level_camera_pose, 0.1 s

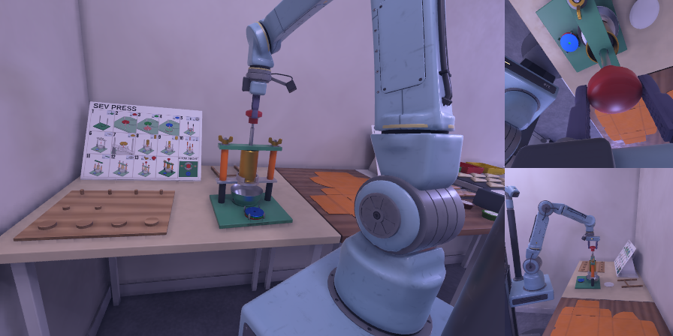R 12 50 678, -1 100 0, -5 0 100, 48. Base. Camera 351, 3 30 95, 99 -10 0
R503513420499600500495500600048 B500500500

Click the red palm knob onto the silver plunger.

R503514420499600500495500600038
